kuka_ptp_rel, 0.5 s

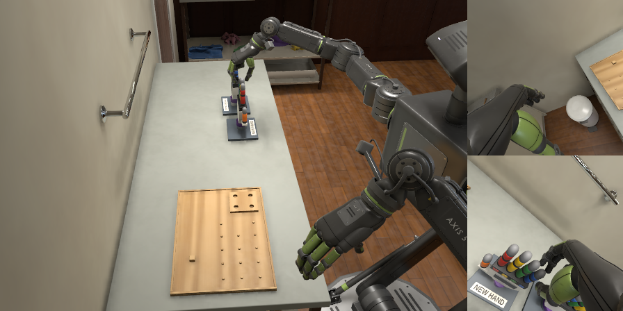R joints 89 99 -74 64 98 -69 -26, 336 -730 216, 0 -3 -100, 98 -19 1, 25, tips 14 28 123, 25 72 126, 6 65 124, -10 42 58, -22 40 53. L joints 100 54 -62 114 78 -101 55, 455 223 336, 0 0 -100, -100 0 0, 96, tips 15 12 123, 21 -106 124, 4 -106 125, -13 -107 122, -28 -104 102. Torso joints 340. Base. Camera 758 646 949, -21 -76 -61, -96 28 -1

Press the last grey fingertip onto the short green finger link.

R: PTP_REL {A1 0.02, A2 -0.03, A3 0.01, A4 -0.18, A5 0.05, A6 -0.05, A7 -0.15}
R: GRIP(28.7)
R: SET_thumb({thumb_x 0.2, thumb_y 0.0, thumb_z 1.0})
R: SET_index({index_x -0.7, index_y -2.7, index_z 0.3})
R: SET_middle({middle_x -0.1, middle_y -4.0, middle_z 0.8})
R: SET_ring({ring_x 0.1, ring_y -0.8, ring_z 5.8})
R: SET_little({little_x 0.4, little_y -1.2, little_z 4.5})
L: PTP_REL {A1 0.03, A2 -0.05, A3 -0.01, A4 0.02, A5 0.00, A6 -0.04, A7 0.05}
